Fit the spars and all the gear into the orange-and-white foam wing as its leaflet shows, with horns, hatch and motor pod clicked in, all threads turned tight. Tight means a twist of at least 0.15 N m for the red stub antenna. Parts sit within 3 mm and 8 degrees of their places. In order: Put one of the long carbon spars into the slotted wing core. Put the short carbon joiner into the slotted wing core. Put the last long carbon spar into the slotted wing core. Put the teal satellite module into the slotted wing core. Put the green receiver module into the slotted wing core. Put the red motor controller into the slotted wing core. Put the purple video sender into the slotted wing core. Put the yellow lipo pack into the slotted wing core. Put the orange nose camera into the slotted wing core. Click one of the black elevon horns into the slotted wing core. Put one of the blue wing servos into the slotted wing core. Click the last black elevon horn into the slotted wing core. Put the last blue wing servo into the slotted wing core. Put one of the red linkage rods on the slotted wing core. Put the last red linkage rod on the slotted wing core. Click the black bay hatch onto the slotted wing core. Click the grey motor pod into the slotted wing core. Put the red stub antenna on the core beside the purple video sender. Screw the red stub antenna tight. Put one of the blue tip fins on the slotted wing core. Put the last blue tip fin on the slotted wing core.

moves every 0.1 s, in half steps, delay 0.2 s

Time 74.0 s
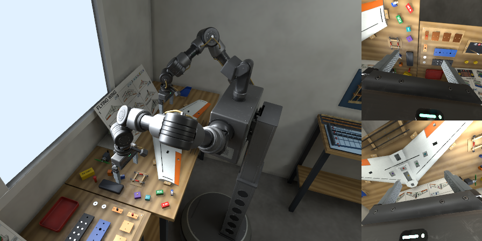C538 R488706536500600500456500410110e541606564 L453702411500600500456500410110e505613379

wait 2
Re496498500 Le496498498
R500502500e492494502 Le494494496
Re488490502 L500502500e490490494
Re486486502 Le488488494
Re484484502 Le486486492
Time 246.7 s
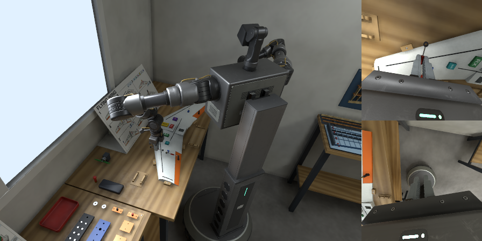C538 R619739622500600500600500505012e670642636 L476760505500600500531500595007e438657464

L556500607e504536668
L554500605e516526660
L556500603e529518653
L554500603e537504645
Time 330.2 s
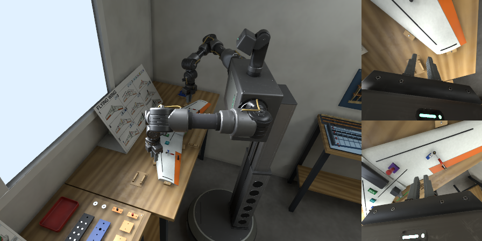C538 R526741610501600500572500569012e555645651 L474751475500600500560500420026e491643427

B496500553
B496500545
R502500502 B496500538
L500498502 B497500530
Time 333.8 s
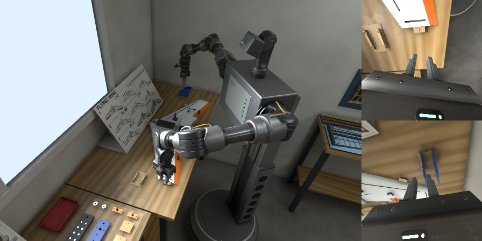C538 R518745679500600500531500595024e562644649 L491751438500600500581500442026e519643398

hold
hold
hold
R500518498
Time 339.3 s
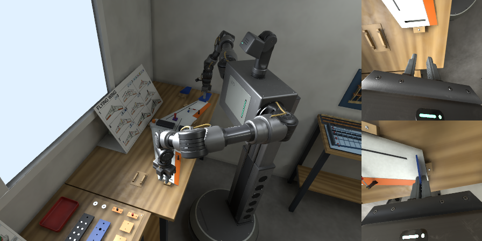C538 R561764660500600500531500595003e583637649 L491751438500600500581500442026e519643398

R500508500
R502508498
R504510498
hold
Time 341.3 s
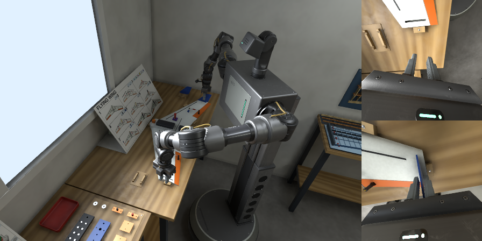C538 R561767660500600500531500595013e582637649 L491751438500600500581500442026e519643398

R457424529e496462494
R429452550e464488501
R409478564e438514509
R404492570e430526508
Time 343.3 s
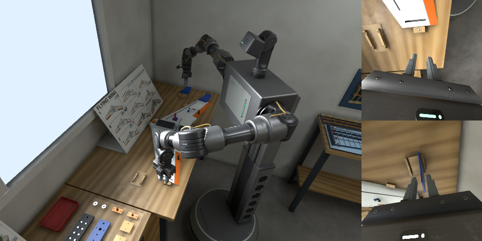C538 R521753690500600500530500595024e552645647 L491751438500600500581500442026e519643398

R500548500
R502538500
R500528500
R500516500
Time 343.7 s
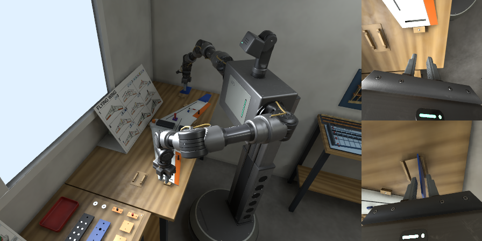C538 R521763690500600500530500595024e546652645 L491751438500600500581500442026e519643398

hold
hold
R502498498500500500476
hold
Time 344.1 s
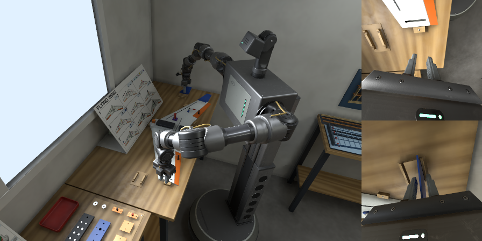C538 R521768690500600500530500595024e544655644 L491751438500600500581500442026e519643398

hold
hold
hold
hold
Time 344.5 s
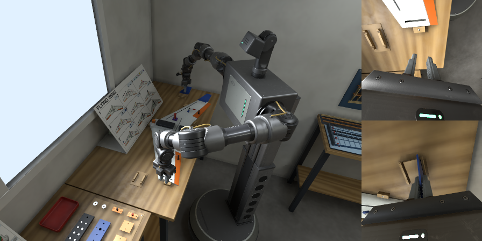C538 R522768690500600500530500595004e544655644 L491751438500600500581500442026e519643398

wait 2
R496468496 L504470494500496500500
R490442486498500500500 L512442488500492500500
R475434453494504500500 L531424471500488500500
R464448421490506496500 L551430453500486500500
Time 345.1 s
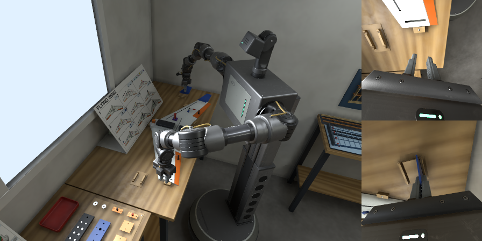C538 R521767690500600501530499595003e545654645 L491749438500600500582500443026e519642398

R452460403488508496500 L565446437500486500500
R448466399488508494500 L574466430500486500500
R448472399488508494500 L578482428500486498500
R448476399488508494500 L580492426500486498500
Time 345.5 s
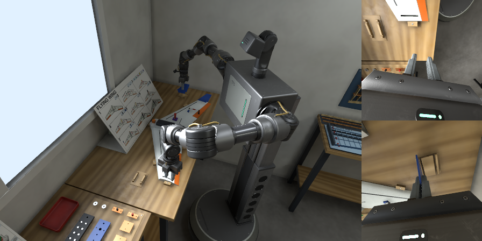C538 R514756678501600496534504594003e550646646 L500736429499600500587500450026e525631386

R452480397490506494500 L582500426500486498500
R454482395490506494500 L580504428500486500500e570516418
R456486393492506494500 L576510432500486500500e572524422
R458488393492506494500 L567516436500488498500
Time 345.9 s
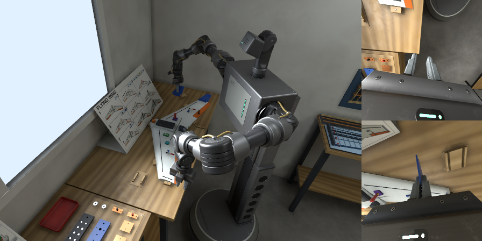C538 R504751658505599488539509592003e548646646 L515733415500600500591500459026e536629370

R458490391492504494500 L553524449500490498500
R460492393492504494500 L537526467500492500500e539532467
R460494393492504494500 L518520484
R464496393494504492500 L506508494
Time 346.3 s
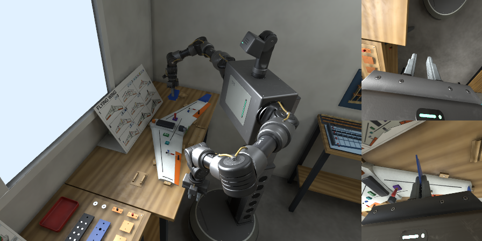C538 R496749639507598484543512590003e542648644 L527736403500600500594500466026e549634356

R466496391494502492500e447512473
R469496389496502494500
R469494389496502494500
R474498389496502494500
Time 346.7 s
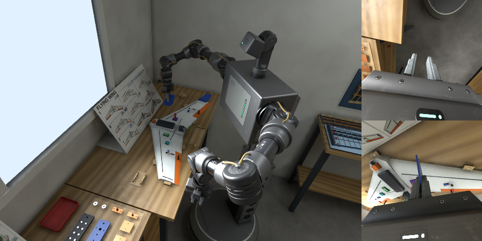C538 R488748615512597479546514588003e532652640 L530739400499600500595501468026e552637353

R474498389496500494500
R478498389498500494500
R479498387498500494500
R481500388498500496500
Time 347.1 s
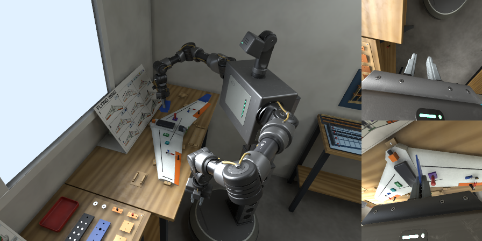C538 R482747594516596476547514587003e521655633 L530739400500600500595500468026e552637353

R483500388498498496500
R487498388500498496500
R491498388500498496500e438502431
R493500388502498496500e438494425
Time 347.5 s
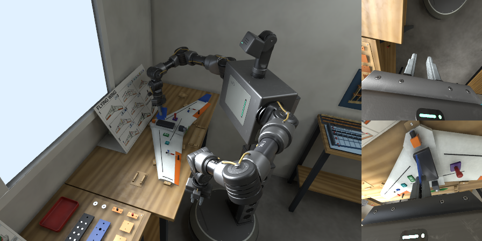C538 R477747571519595475547513587003e509659622 L530739400500600500595500468026e552637353

R495500388
R497500388502498498500
R501500386502498498500e448498411
R503500388504496498500e450494403
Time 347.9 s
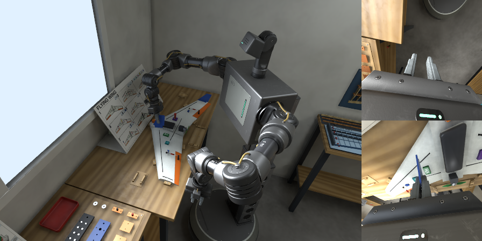C538 R475747549522595477546511588003e497660608 L530739400500600500595500468026e552637353

R505498388506496500500e458496403
R511500388506496502500
R512500390506496502500e468496397
R516502392506494502500e472490391
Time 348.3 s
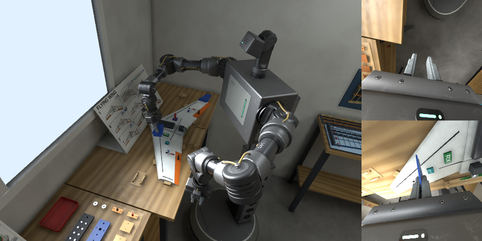C538 R475747529524595479545508589003e487660590 L530739400500600500595500468026e552637353

R520502392506494504500e478490389
R524504391508494506500
R528504393508494508500
R532508395508494510500
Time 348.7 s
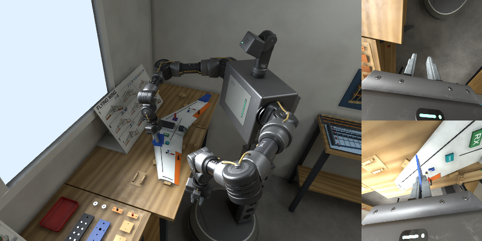C538 R477747507523596484542505591003e481659568 L530739400500600500595500468026e552637353

R538510397508494512500e507488378
R542514401508494514500e515486378
R544516403508492516500e525496379
R550522407508492518500e535512381
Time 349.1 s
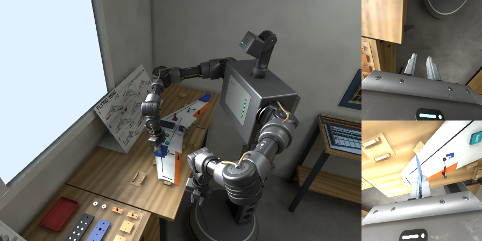C538 R484749483517598492537501593003e481659545 L530739400500600500595500468026e552637353

R552528413508492520500e543518383
R548534425506494520500e544518399
R531540453504496514500e535526435
R514546480e523530469
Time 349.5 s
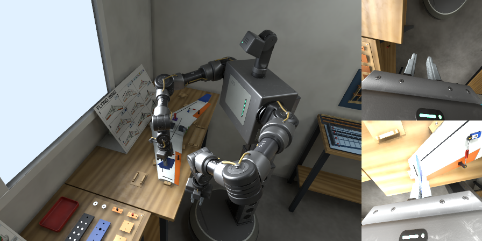C538 R491752466508600497533500595003e487660521 L530739400500600500595500468026e552637353

R502532500
R500514504
R500502502
hold
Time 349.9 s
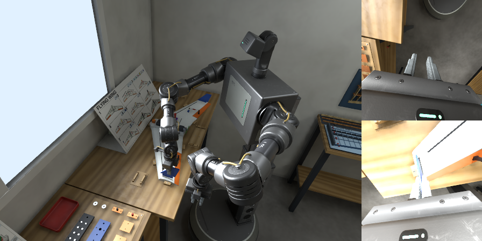C538 R497761458500600501530500595003e492665512 L530739400500600500595501468026e552637353

hold
hold
R500504500
R502508500
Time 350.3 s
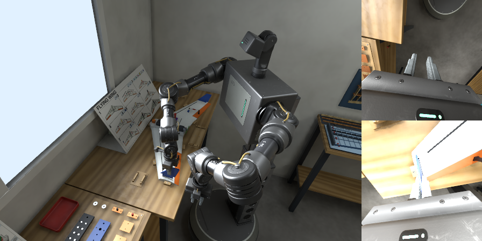C538 R497761458500600500530500595003e492665512 L530739400500600500595500468026e552637353

R502510500
R502508500
R500506500
R500506500
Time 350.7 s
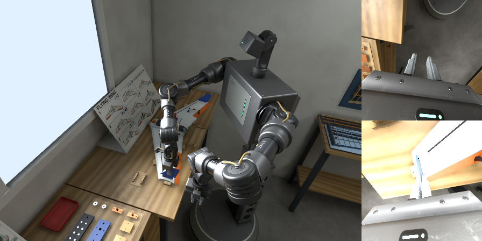C538 R497763458500600500530500595003e492666512 L530739400500600500595500468026e552637353

R498504502
R496504502
R494504502
R494504502
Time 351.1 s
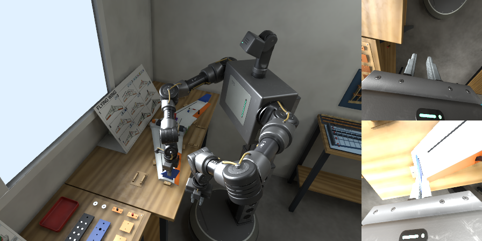C538 R497763458500600500530500595003e493666511 L530739400500600500595500468026e552637353

R496504502
R498506502
R498508502
R498510502
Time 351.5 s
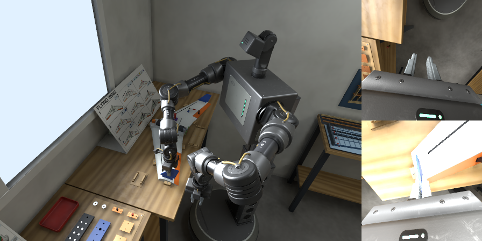C538 R496764458500600500530500595003e493667512 L530739400500600500595500468026e552637353

R500510500
R502512500
hold
hold
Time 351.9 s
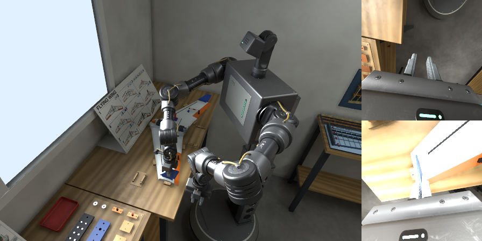C538 R496766458500600500530500595003e493668512 L530739400500600500595500468026e552637353

hold
R500500500500500500510
hold
hold
hold
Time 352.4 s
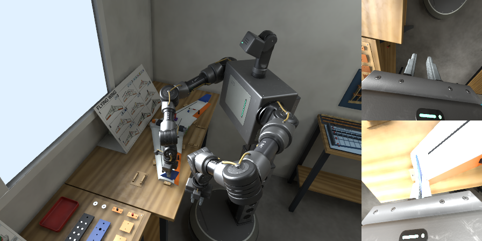C538 R496767458500600500530500595003e493669511 L530739400500600500595500468026e552637353

hold
hold
hold
R500468500
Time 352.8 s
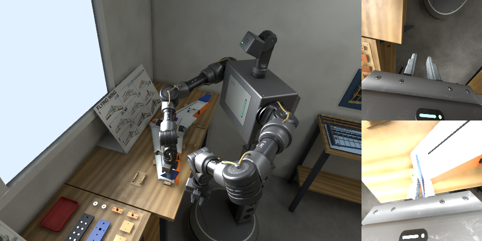C538 R496767458500600500530500595013e493669511 L530739400500600500595500468026e552637353

R502434502
R502410510
R509412524500500500487e473434525
R517436556e467444551
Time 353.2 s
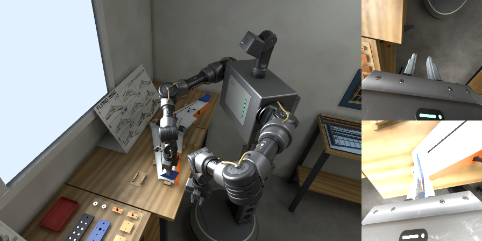C538 R496761458500600500530500595013e492665512 L530739400500600500595500468026e552637353

R526468589e464456569
R530494609e468474575
R533504613e472486579
R534516609e478504578
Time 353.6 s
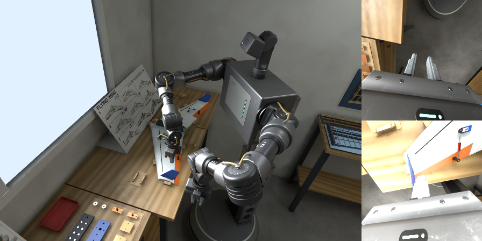C538 R500748471499600500530501595000e486654521 L530739400500600500595500468026e552637353

R532528605
R528544587
R520560566
R513564542e505562536
